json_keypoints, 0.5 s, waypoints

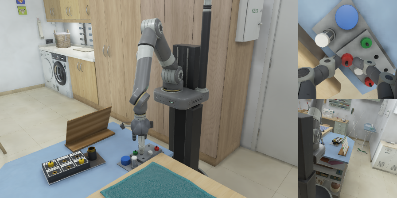R 512 191 82, 1 0 -100, -60 -80 0, 20, tips 0 -24 176, 30 107 171, 0 20 178, -30 111 168. Base. Camera 1181 979 737, -64 -69 -34, -73 68 -1
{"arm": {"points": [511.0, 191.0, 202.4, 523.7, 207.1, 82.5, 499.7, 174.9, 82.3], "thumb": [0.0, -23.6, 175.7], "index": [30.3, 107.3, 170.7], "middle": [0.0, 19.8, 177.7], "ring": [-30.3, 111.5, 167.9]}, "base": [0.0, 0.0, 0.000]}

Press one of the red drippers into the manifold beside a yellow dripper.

{"arm": {"points": [594.1, 115.3, 234.6, 601.9, 125.7, 114.7, 586.6, 105.2, 114.6], "thumb": [0.0, -14.1, 172.8], "index": [30.3, 108.4, 169.7], "middle": [0.0, 6.3, 173.2], "ring": [-30.3, 107.5, 169.9]}, "base": [0.1, 0.0, 0.000]}
